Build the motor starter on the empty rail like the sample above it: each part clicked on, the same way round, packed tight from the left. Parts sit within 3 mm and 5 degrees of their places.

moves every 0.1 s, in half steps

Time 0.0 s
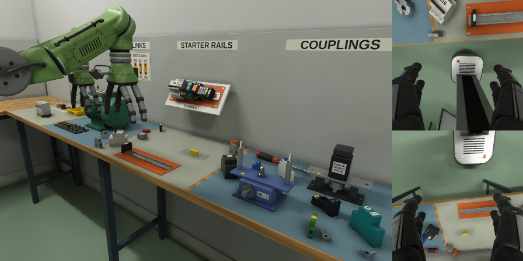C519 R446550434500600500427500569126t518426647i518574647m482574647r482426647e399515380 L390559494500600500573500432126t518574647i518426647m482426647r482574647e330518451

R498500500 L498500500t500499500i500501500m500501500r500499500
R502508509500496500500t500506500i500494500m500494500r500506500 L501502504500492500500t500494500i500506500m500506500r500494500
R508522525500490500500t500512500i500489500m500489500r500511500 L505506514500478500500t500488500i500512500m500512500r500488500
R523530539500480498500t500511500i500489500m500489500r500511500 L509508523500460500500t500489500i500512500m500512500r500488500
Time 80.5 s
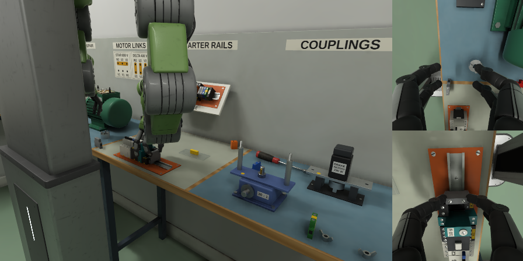C519 R456600483499600499438499422033t519474646i518523646m482560649r482439649e477553411 L368579549500600500562500579060t519538647i518461647m482461647r482538647e395533479

R501510496
R500514498
R501518496
R501524496500500500500
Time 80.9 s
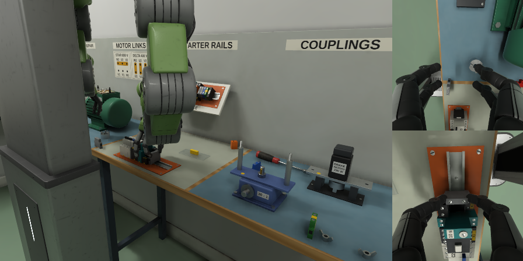C519 R456601483499600499438499422033t519475646i518523646m482560649r482439649e477553411 L368579549500600500562500579060t519538647i518461647m482461647r482538647e395533479

R501530496
R503534495
R503534495
R503532495m500508499r500492499
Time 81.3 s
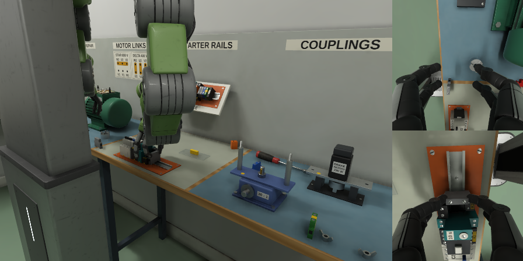C519 R456601484500600500438500422033t519475645i518524645m482560649r482439649e477553412 L368579548500600500562500579060t519538647i518461647m482461647r482538647e395533479

R503522495
R503512495m500507499r500492499
R503502495i500451472m500507499r500493498
R501494494i500456477m500506499
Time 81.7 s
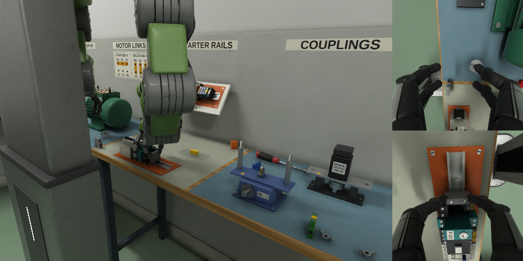C519 R456601483500600499438499422033t519475645i518524646m482569648r482430648e477553411 L368579549500600500562500579060t519538647i518461647m482461647r482538647e395534479

R501494494t500532486m500505499
hold
hold
hold
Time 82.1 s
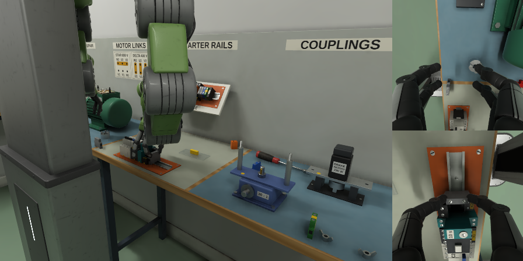C519 R456601483499600499438499422033t519475646i518524646m482573647r482427646e477553411 L368579549500600500562500579060t519538647i518461647m482461647r482538647e395533479

R501496496
R501494496
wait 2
R501496496t500517494i500476491
Rt500499500i500499500
R501498496i500501500r500499500
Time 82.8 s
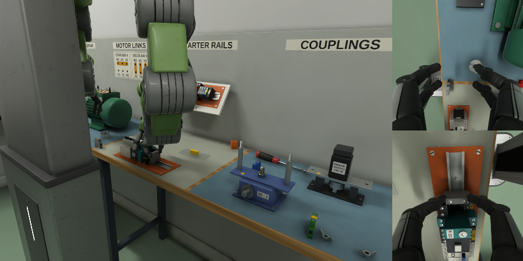C519 R456600483499600499438499422036t519472646i518524647m482573647r482427646e477553411 L368579549500600500562500579060t519538647i518461647m482461647r482538647e395533479

R503500497t500499500i500501500
Rt500499500i500502500r500499500
R500500498t500498500i500502500
Rt500488500i500511500
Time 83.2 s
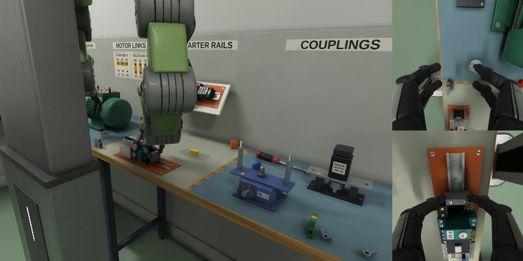C519 R457601483499600499438499422041t519470646i518527647m482573647r482425646e477553411 L369579549500600500562500579060t519538647i518461647m482461647r482538647e395533479

Rt500484500i500515499m500501500
Rt500482500i500519500
R501496496i500516500
R503480495r500501500
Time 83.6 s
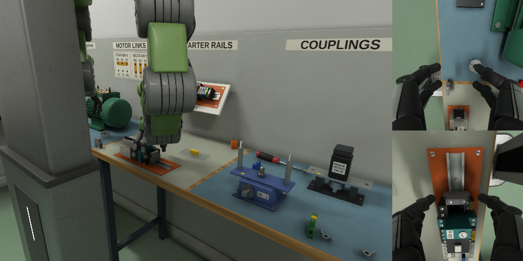C519 R457600483499600499438499422080t519451647i518547647m482574647r482425646e477553411 L368579549500600500562500579060t519538647i518461647m482461647r482538647e395533479

R508462492
R511456490m500498500r500503500
R508458492m500497500r500503500
R506474493m500496500r500504500
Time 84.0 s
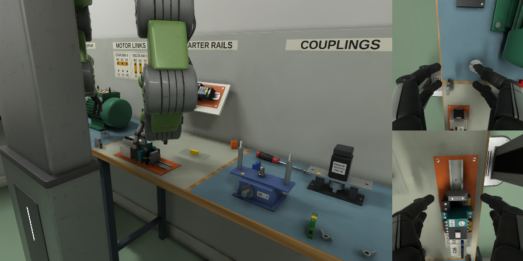C519 R458591482499600500438499422084t519450646i518550647m482572647r482429646e478550410 L368579549500600500562500579060t519538647i518461647m482461647r482538647e395533479

Rm500496500r500504500
Rm500496500r500504500
Rm500496500r500504500
Rm500496500r500504500
Rm500496500r500504500
Rm500496500r500504500
Rm500496500r500505500
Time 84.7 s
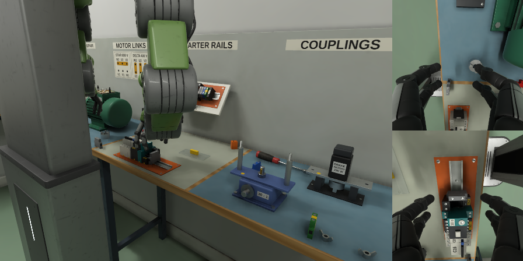C519 R459591482499600499438499422084t519450647i518550647m482562647r482438647e478549410 L368579549500600500562500579060t519538647i518461647m482461647r482538647e395533479

Rm500496500r500505500
Rm500495500r500505500
Rm500495500r500504500
Rm500495500r500504500
Rm500495500r500505500
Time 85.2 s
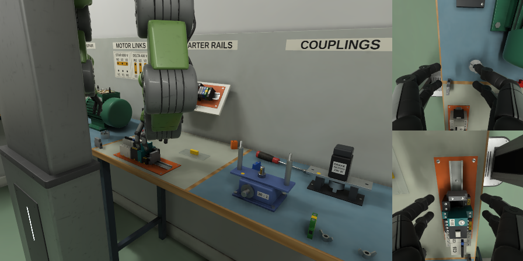C519 R459591482499600499438499422084t519450647i518550647m482556647r482444647e478549410 L368579549500600500562500579060t519538647i518461647m482461647r482538647e395533479

Rm500495500r500505500
Rm500495500r500505500
R500498498t500498500i500499500m500500499r500501500
R516496496502494500500t500504500i500494500m500496500r500506500
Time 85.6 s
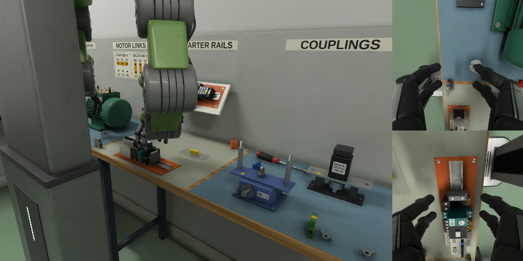C519 R459591482499600499438499422084t519450647i518550647m482551647r482449646e478549410 L368579549500600500562500579060t519538647i518461647m482461647r482538647e395533479

R537496491502486500500t500510500i500489500m500491500r500510500
R561494486504472499500t500511500m500488500r500511500
R581492483506460500500i500495500m500495500r500505500
R589492481509452498500i500498500m500495500r500504500
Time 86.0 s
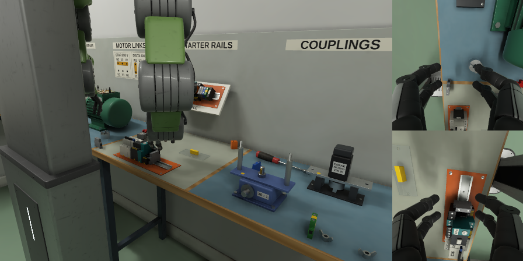C519 R471590480499600502455501411064t519460647i518540647m482542647r482459646e481548405 L368579549500600500562500579060t519538647i518461647m482461647r482538647e395533479

R589492481509446498500t500502500i500490499m500488499r500511499
R585494488509440496500t499500500i500499500m500499500r500501500
R583494496510438494500t499500500m500501500r500499500
R581498504510438492500t500499500m500504500
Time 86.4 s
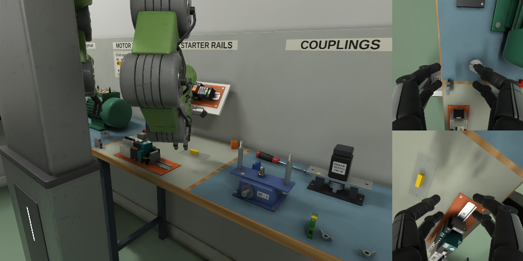C519 R490588478498600509497509400060t518461647i518537647m482538647r482462646e483547398 L368579549500600500562500579060t519538647i518461647m482461647r482538647e395533479

R579500514512436493500t501500500m500501500
R574502525513436491500
R570502532511436490500
R566504539511436488500
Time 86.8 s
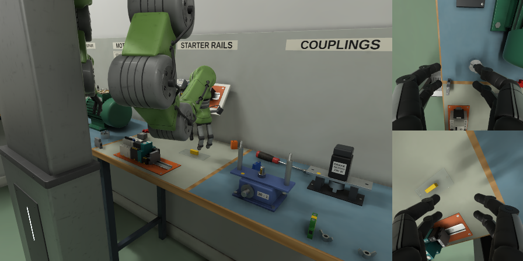C519 R506589483497599516544515412062t519461647i518539647m482539646r482461646e485546402 L368579549500600500562500579060t519538647i518461647m482461647r482538647e395533479

R563506545514436487500
R561506546514438487500
R560506548512438486500
R562506550512438484500
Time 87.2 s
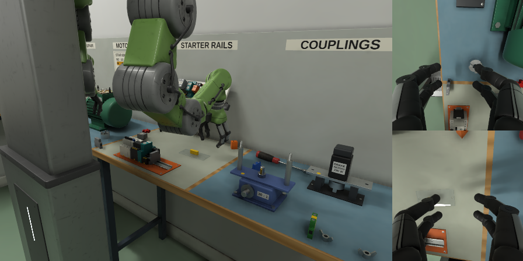C519 R520590494497597523581516444062t519461647i518539647m482539646r482461646e491545411 L368579549500600500562500579060t519538647i518461647m482461647r482538647e395533479

R562508550513440483500
R565508553513442483500
R569508554513444483500
R568510556512450484500
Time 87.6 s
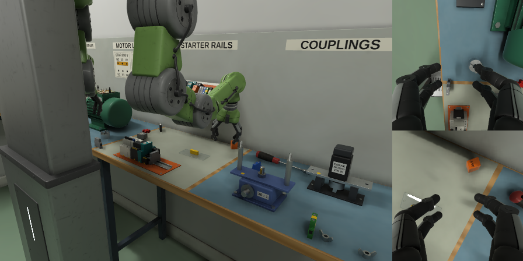C519 R535592506497595530599508485062t519461647i518539647m482539646r482461646e499543421 L368579549500600500562500579060t519538647i518461647m482461647r482538647e395533479

R566512558510458486500
R554516548507470489500
R536518536506484493500
R518514519503494497500
